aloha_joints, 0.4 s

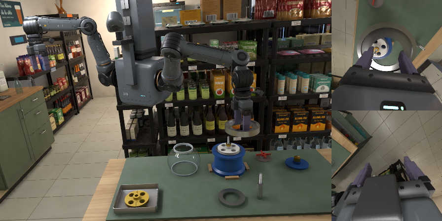R joints 167 -2 146 81 85 81 -129, 429 -345 509, 0 0 -100, 0 -100 0, 94. L joints 134 19 88 101 65 37 92, 211 681 249, 0 1 -100, 75 66 1, 70. Torso joints 755. Base. Camera 1256 967 716, -79 -51 -34, -52 85 -7
[2.339, 0.337, 1.542, 1.754, 1.141, 0.646, 1.608, 0.75, 2.916, -0.034, 2.540, 1.415, 1.477, 1.415, -2.250, 1.00, 0.755, 0.000, 0.000, 0.000]

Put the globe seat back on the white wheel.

[2.260, 0.205, 1.558, 1.983, 1.134, 0.552, 1.533, 0.80, 2.916, -0.033, 2.540, 1.415, 1.477, 1.416, -2.250, 1.00, 0.755, 0.000, 0.000, 0.000]
